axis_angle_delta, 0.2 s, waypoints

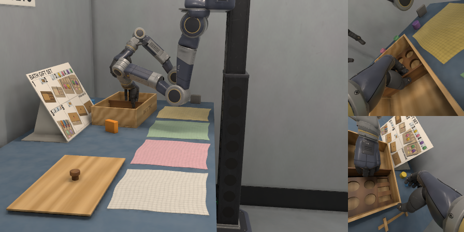R 463 -155 188, 1 0 -100, 72 70 0, 64, tips 15 7 124, 21 86 126, 4 87 125, -12 87 121, -28 89 109. L 374 -4 61, -1 -5 -100, 15 99 -5, 0, tips 16 -37 124, 21 -52 126, 4 -53 125, -12 -53 120, -27 -51 109. Base. Camera 34 1750 475, 8 -96 -26, -100 -8 2

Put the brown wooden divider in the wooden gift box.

right position: 0.0 0.0 0.1; rotation: 0.00 -0.81 0.59 0.1; thumb: 0.0 0.0 0.0; index: 0.0 0.0 0.0; middle: 0.0 0.0 0.0; little: 0.0 0.1 0.0
left position: 0.0 0.1 0.0; gripper: 0.1; thumb: 0.2 -2.7 -1.2; index: -0.2 1.9 -0.9; middle: 0.0 0.4 -0.2; ring: 0.0 0.1 -0.1; little: 0.1 0.1 -0.1
base: 0.0 0.0 0.0
